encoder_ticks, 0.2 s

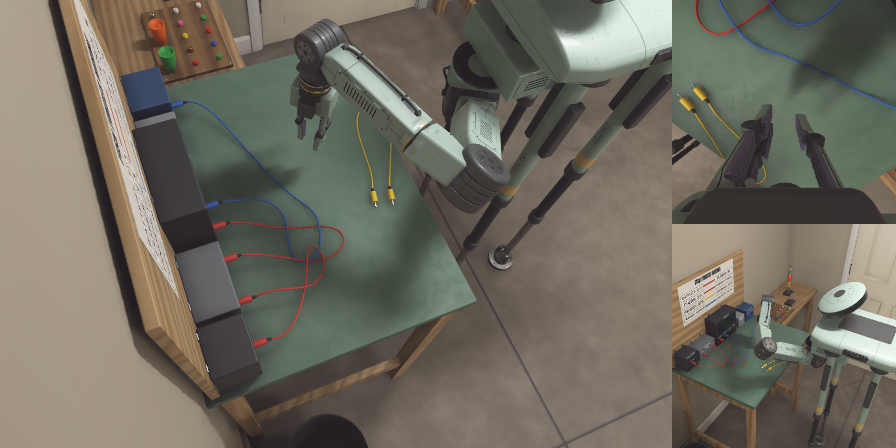R joints -61 114 65 119 -118 -100 -110, 601 -27 119, 8 7 -99, 71 -71 0, 30. Torso joints 561. Base. Camera 858 616 1105, -21 -39 -90, -93 37 6
1356,3348,2783,3396,706,906,798,30,561,0,0,2048

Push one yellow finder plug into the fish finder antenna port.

1254,3336,2734,3465,681,892,739,30,561,0,0,2048
